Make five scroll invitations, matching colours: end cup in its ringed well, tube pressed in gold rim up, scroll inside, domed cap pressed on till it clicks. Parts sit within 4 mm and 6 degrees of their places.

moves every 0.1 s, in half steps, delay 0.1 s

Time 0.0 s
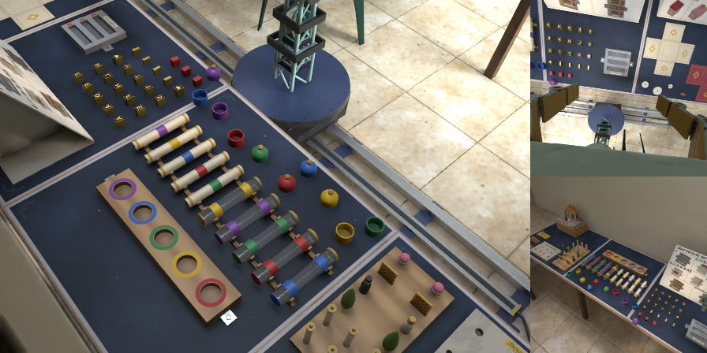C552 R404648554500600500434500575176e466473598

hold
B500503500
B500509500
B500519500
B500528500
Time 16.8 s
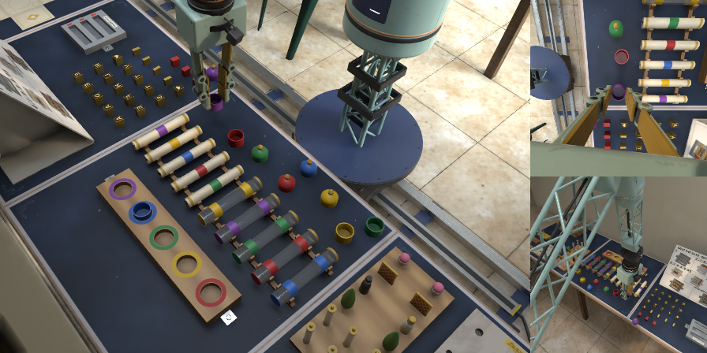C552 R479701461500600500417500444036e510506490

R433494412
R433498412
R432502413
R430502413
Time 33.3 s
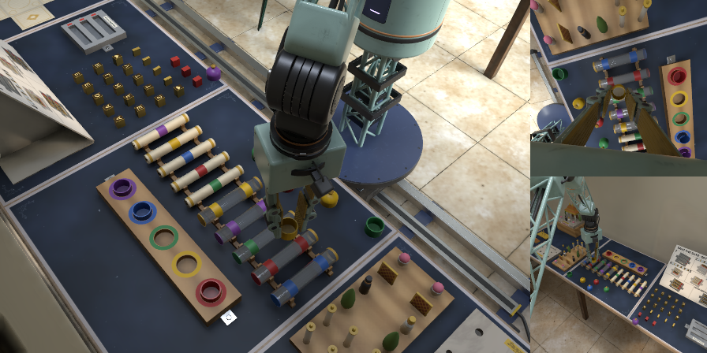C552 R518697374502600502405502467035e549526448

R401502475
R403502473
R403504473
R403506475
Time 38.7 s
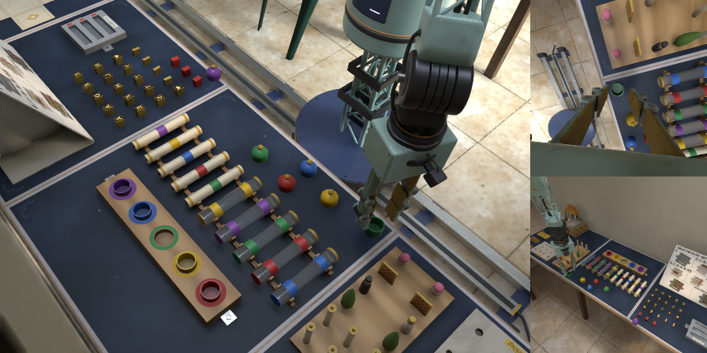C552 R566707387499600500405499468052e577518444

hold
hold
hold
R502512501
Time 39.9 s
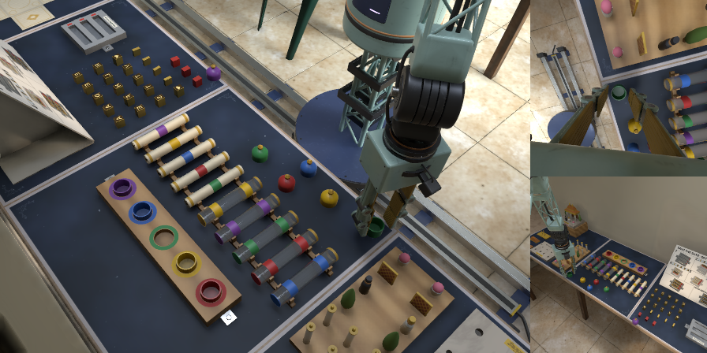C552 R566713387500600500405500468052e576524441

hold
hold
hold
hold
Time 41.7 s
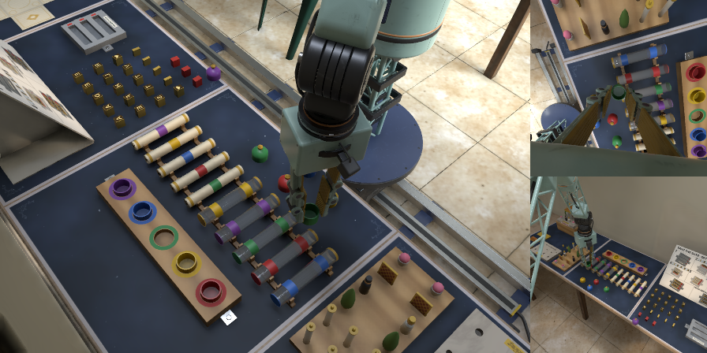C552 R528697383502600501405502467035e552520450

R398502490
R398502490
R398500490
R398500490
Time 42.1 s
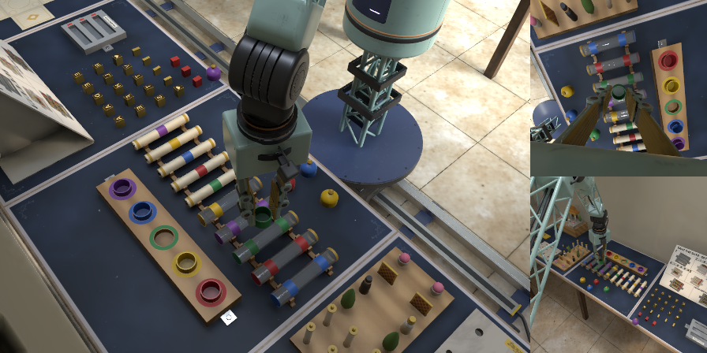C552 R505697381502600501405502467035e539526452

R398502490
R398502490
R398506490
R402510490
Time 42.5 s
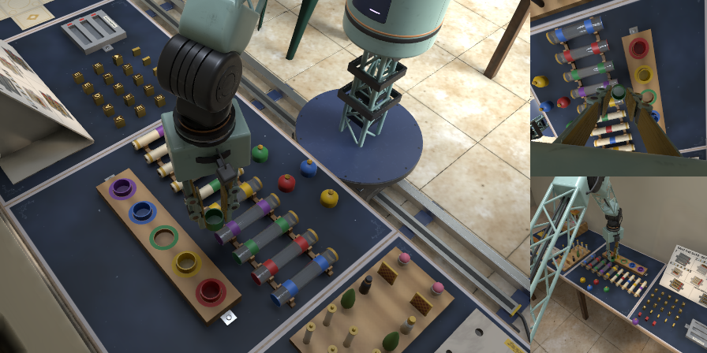C552 R483697379502600501405502467035e527534453

R417520491
R433528492
R458532494
R478530497
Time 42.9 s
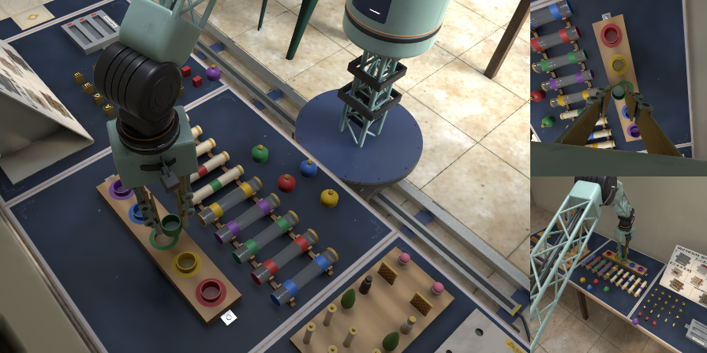C552 R464701376502600501405502468035e516546453

R492518499
hold
hold
hold
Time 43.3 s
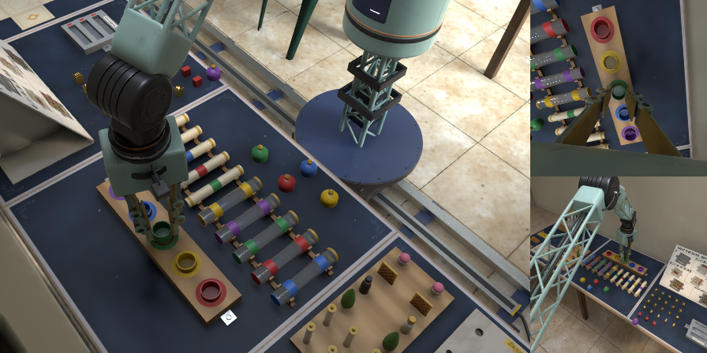C552 R461705376500600500405500468035e514549453

R502508501
R502512501
R500518500
R500518500
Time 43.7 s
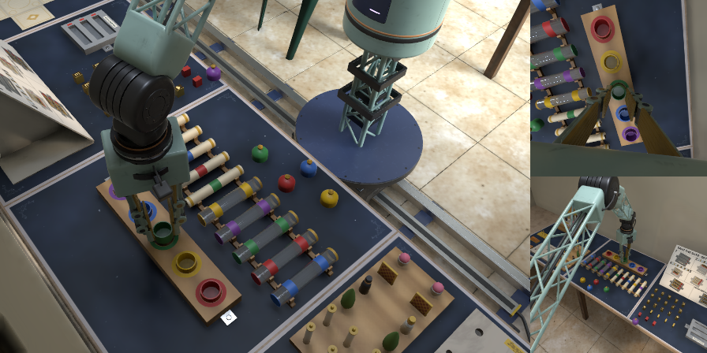C552 R461706376500600500405500468035e514550453

R500516500
R500512500
R500506500
hold
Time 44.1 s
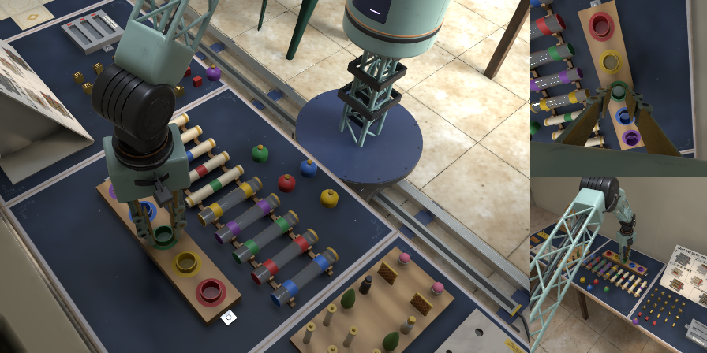C552 R461710376500600500405500468035e514552452

hold
hold
R500500500500500500516
hold
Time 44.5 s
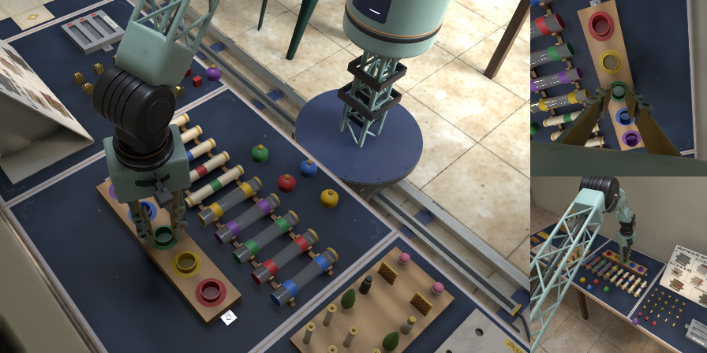C552 R461710376500600500405500468035e514552452

hold
hold
R500496500
R504476501500502500500
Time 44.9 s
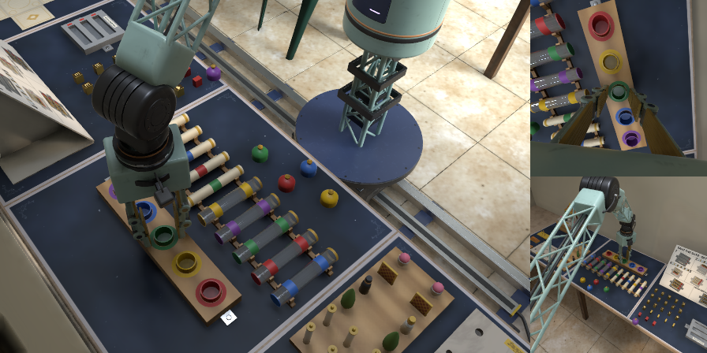C552 R461710376500600500405500468052e514552452

R513454505500508500500
R542450519500526500500
R575464534500546500496
R594478541502558501500
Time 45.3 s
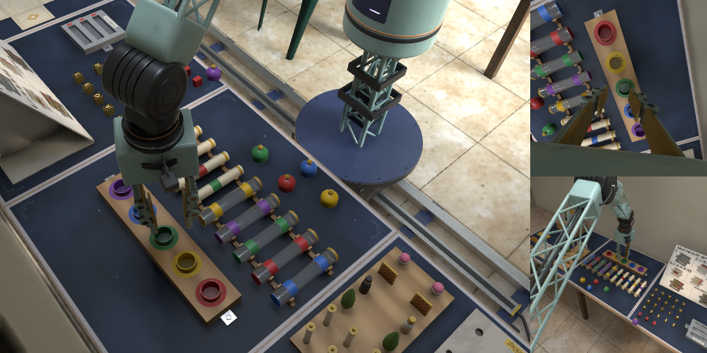C552 R467702379500600499402500482052e517543454

R600488542503562499493
R602498543503562497500
R603500546503562497500
R601500545503560497500
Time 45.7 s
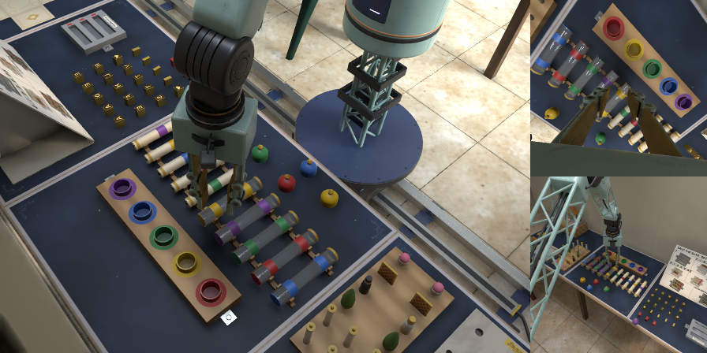C552 R489699389498600499404499529045e529527457

R598506542504558495497
R586510538504554495500
R572518531501544496500
R550524521501530496500
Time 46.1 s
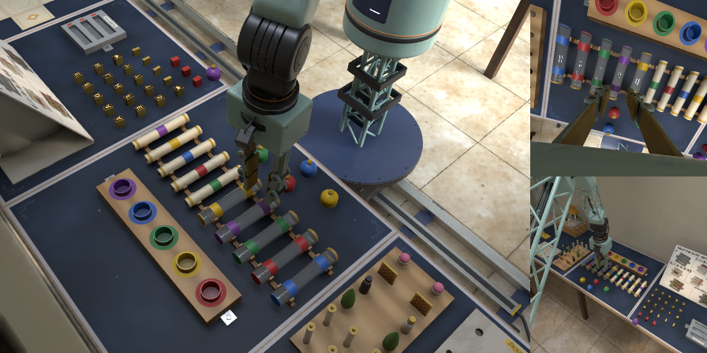C552 R509701398499600499425500566042e539518457

R532528513503518497500
R513520506503508497500
hold
hold
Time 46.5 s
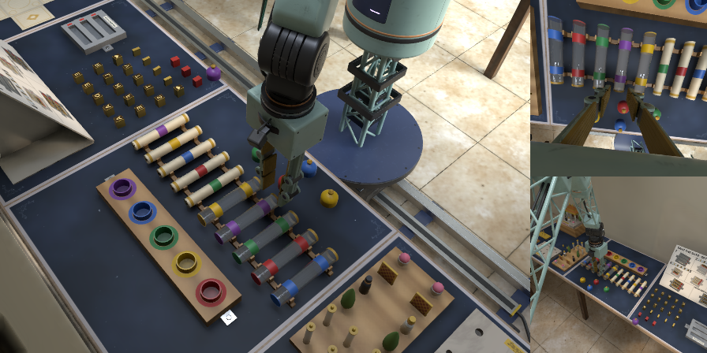C552 R515705401499600500434500575042e542519455

hold
R500518500501500498500
R500534500
R500538500
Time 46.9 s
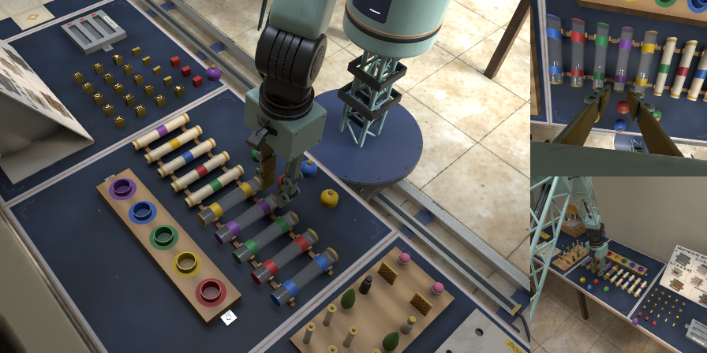C552 R515708401500600500434500575042e541520454

R502530501
R500516500
hold
hold
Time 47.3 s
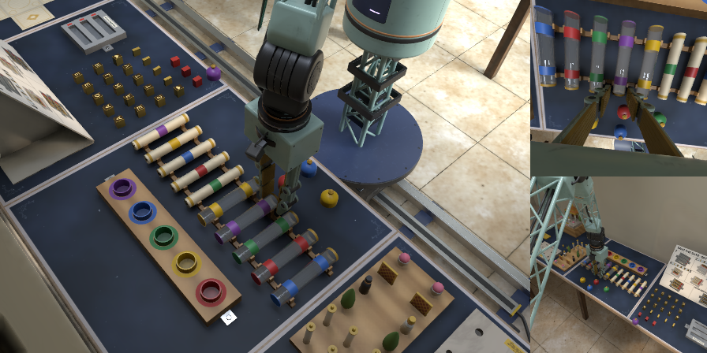C552 R515713401500600500434500575042e540525452

R500500500500500500477
hold
hold
hold
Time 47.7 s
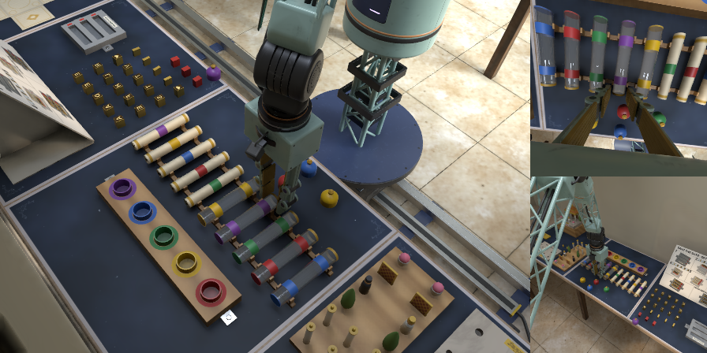C552 R515713401500600500434500575034e540525452

hold
hold
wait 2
R500474500
R496446501504496501500
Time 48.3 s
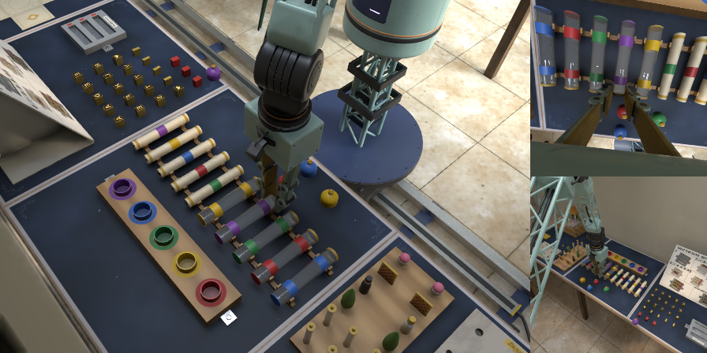C552 R515713401500600500434500575028e540525452

R475430511518484504500
R451434519535470508500
R432440521549462510500
R427448522552458514500
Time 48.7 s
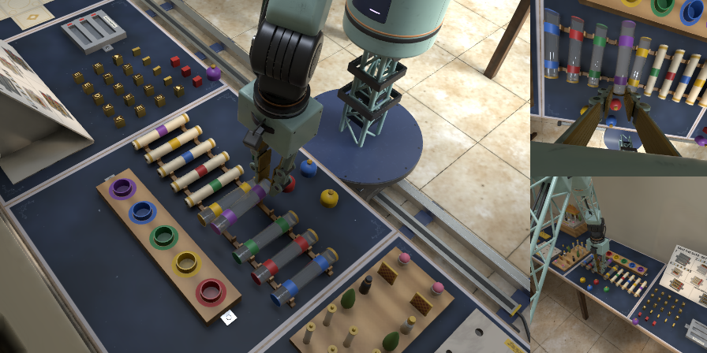C552 R510700403497599511425491566028e542519455

R427460517553456518500
R430464514552456520500
R431464510552454520500
R429464510552454520500
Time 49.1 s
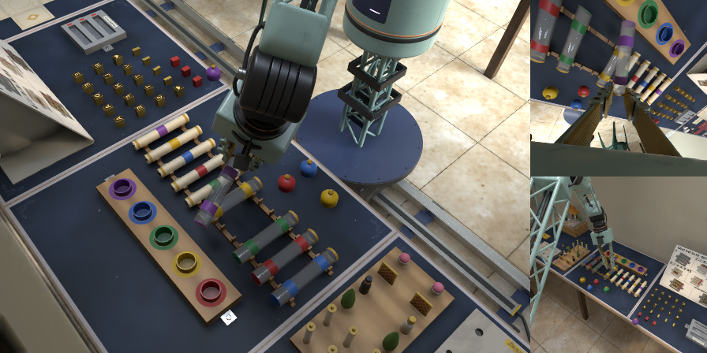C552 R494689407482589541411467531028e543530447

R430466508552454520500
R431468504552452520500
R432470502553452518500
R432470500552450520500
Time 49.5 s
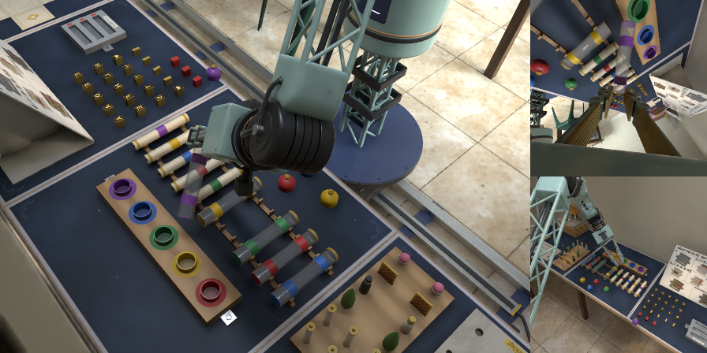C552 R479682408457568560412455486028e547543438

R433474498552450520500
R436476497553452518500
R439480494551452517500
R442484495547454516500
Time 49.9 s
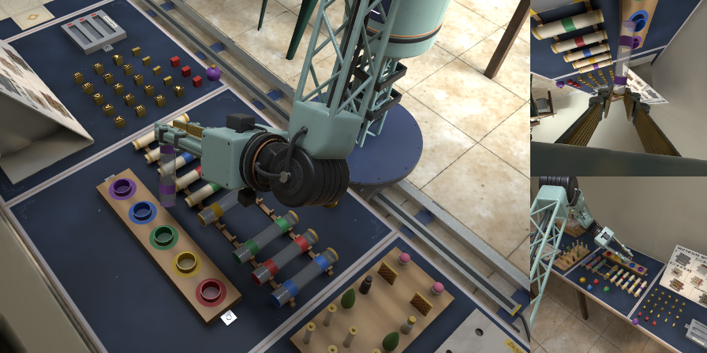C552 R464675408430539560429461442028e549555432

R443488493547452516500
R441492493548454514500
R444498489544458513500
R450504485537464510500
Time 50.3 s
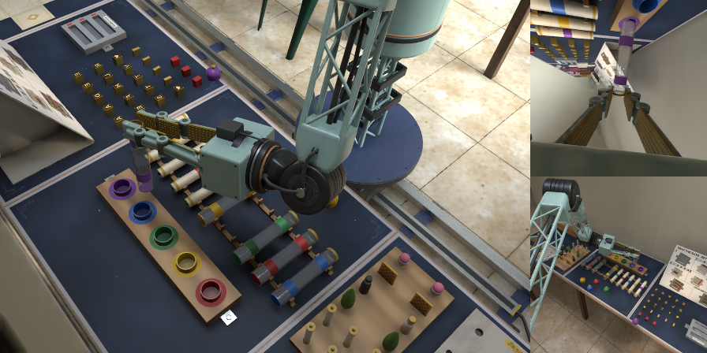C552 R451672407410513542456482412028e548562430

R457510483525474508500
R466514482515484505500
R481510487509490503500
hold
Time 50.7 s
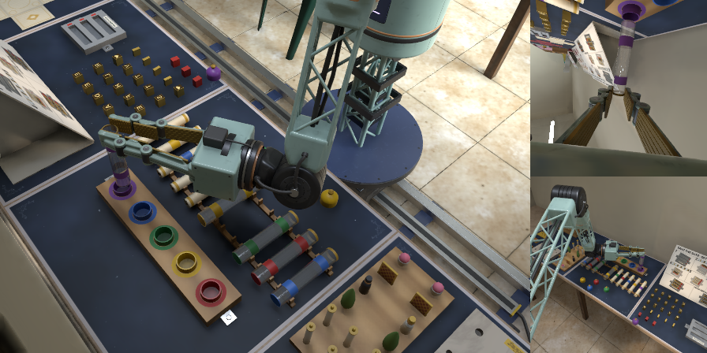C552 R441674404403500526474499403028e542568431

hold
hold
R500508500
R500516500
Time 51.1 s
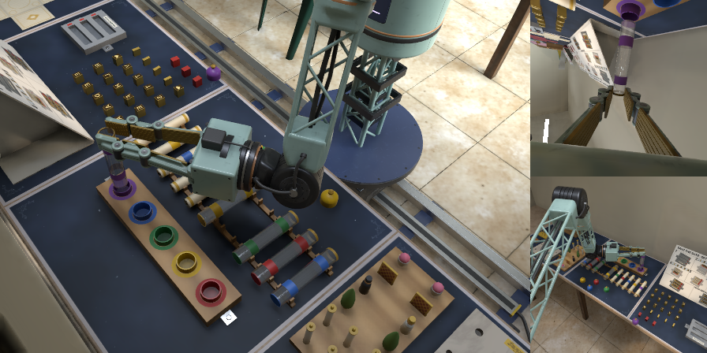C552 R440674403403499523477500403028e542568431

R500520500
R500522500
R500522500
R500522500
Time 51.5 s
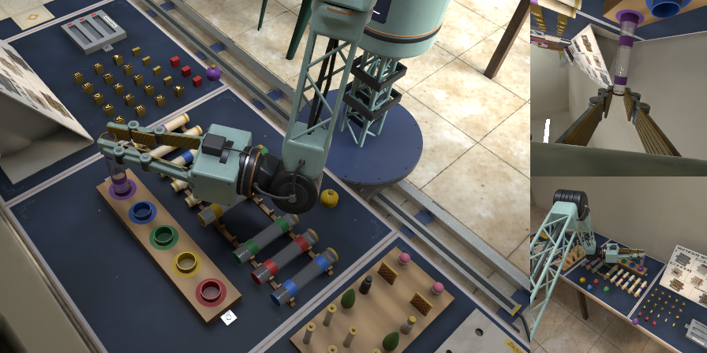C552 R440678403403499524476500403028e541572430

R500520500
R500516500
R500508500
R500506500499500497500
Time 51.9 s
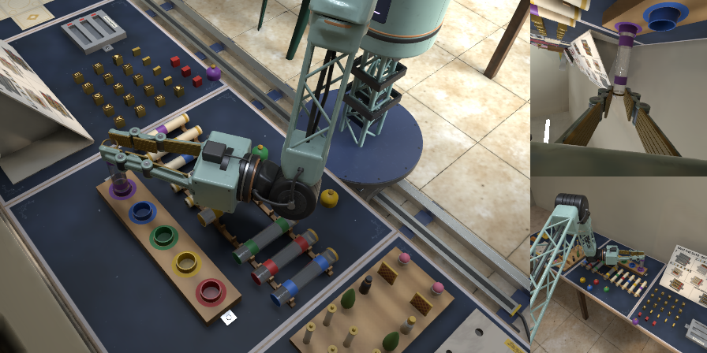C552 R440682403403499524476500403028e541576429

hold
hold
R500504500
R500502500499500497514
hold
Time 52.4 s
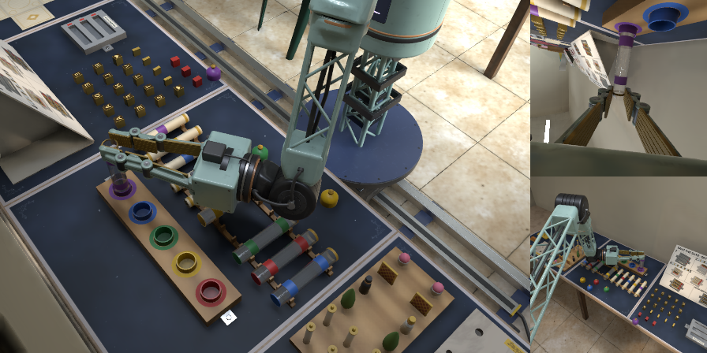C552 R440682403403499524476500403028e541576429

hold
R502502501500500500500
hold
hold
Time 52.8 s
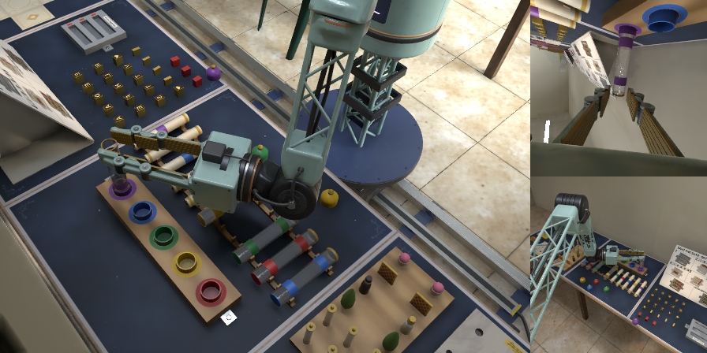C552 R440683403403499524476500403043e541576429

R503496499
R521484494
R542474493496504499500
R547478510479518495497
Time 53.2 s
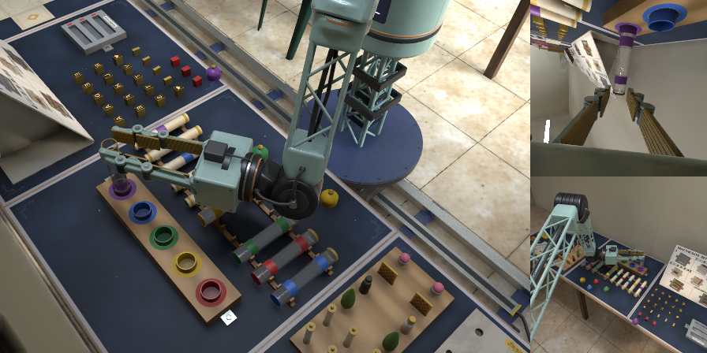C552 R442681403403499524476500403043e542575429

R538492532463534490496
R527502545453544488500
R522508548451548488500
R515512548454546486500
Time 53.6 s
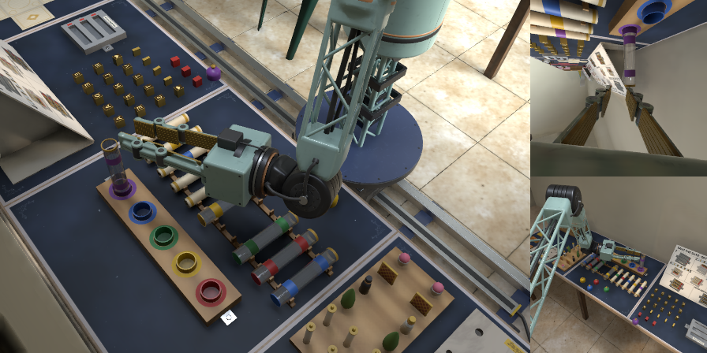C552 R451678409410512541457479412039e547566429

R511512548454546486497
R511514548452546486500
R512516551448546484500
R514516553448548484500
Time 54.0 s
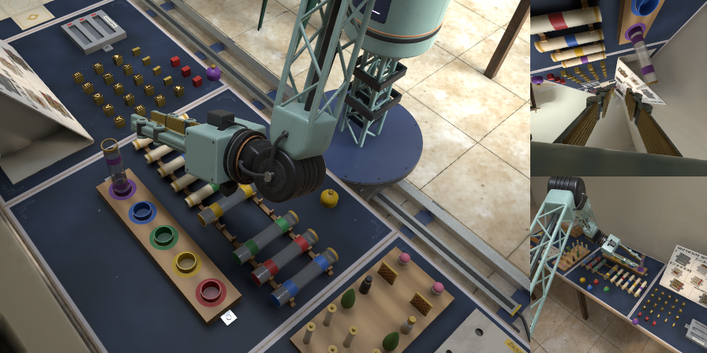C552 R454681419428537559430458442036e542556435

R514518553449548483500
R513520555447548482500
R514520558447548482497
R515522556447548482500
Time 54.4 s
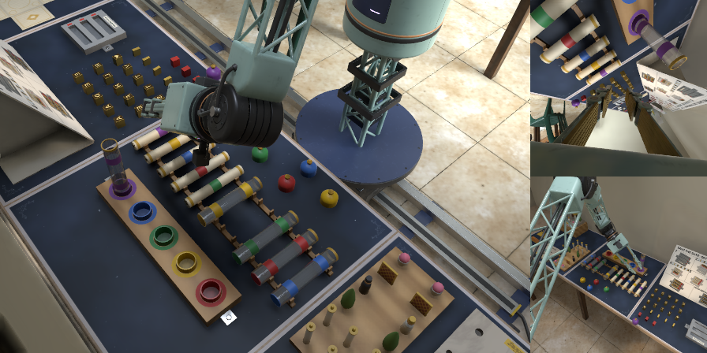C552 R457685431453565559414451486036e532539447

R515526556447548482500
R513524555449546483500
R512524553451542483500
R515530556449544483500
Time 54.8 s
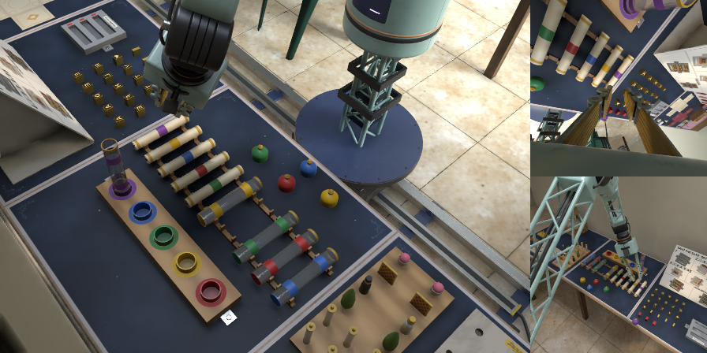C552 R460691443477588542413462532033e521523465

R516536558449544483500
R512540553453540484500
R509542543460534488500
R502542530472524490500
